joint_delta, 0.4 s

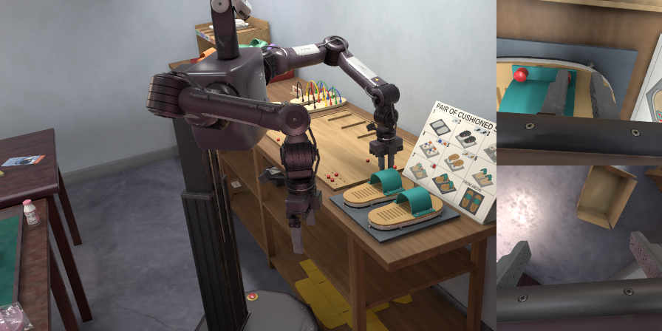R joints -6 118 -4 106 -72 23 111, 390 -476 264, 0 0 -100, 0 100 0, 110. L joints 90 47 -115 90 -65 1 83, 494 265 69, -1 -1 -100, 77 64 -1, 24. Torso joints 783. Base. Camera 700 -1495 953, -35 84 -42, 93 33 -13

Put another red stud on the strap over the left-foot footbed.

R507497493503501497499500 L548625475578481485446500 T503 B500500500
